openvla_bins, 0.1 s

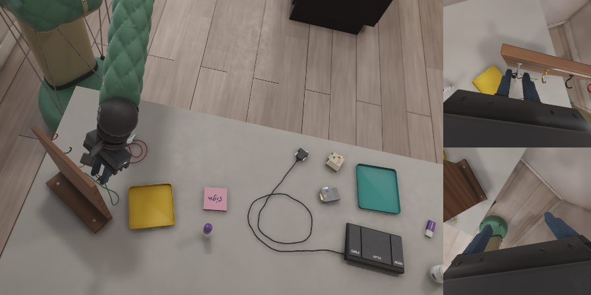R -665 42 728, -13 44 89, -75 55 -38, 110. L -311 71 933, -40 67 63, -74 -64 20, 24. Camera 1151, 13 -44 -89

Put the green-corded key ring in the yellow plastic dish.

128 128 128 128 128 128 255 129 126 126 139 137 125 44
